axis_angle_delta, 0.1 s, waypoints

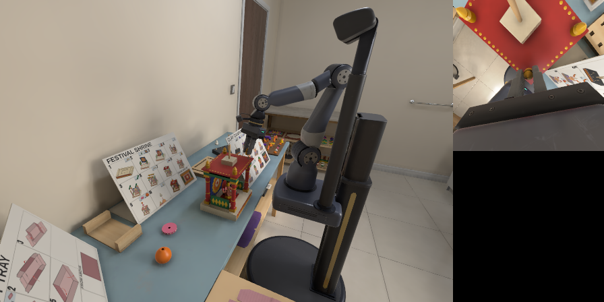R 304 162 256, 14 22 -97, 86 -50 1, 19. Base. Camera 32 1024 632, 37 -84 -39, -91 -41 3

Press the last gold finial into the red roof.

position: 0.1 0.0 0.0; rotation: -0.48 -0.72 -0.50 0.4; gripper: 0.0
base: 0.0 0.1 0.0
